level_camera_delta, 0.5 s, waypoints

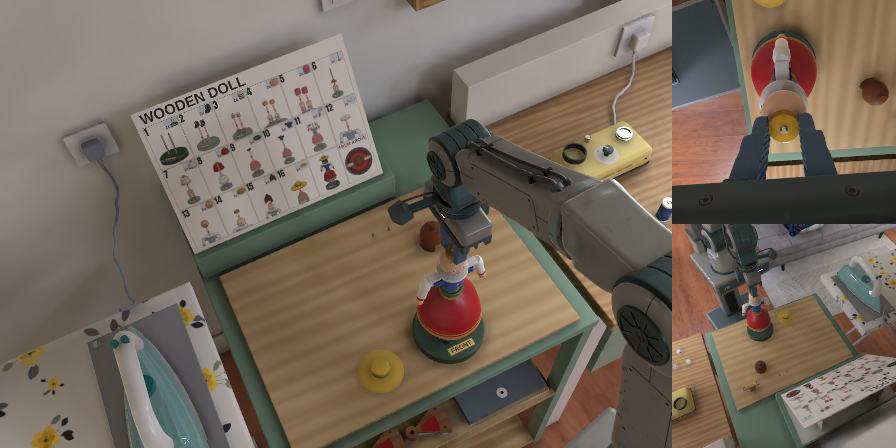R 92 897 558, 0 100 0, -43 0 90, 23. Camera 1201, -8 82 56, 100 10 0

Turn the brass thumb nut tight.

R500500499500499500515
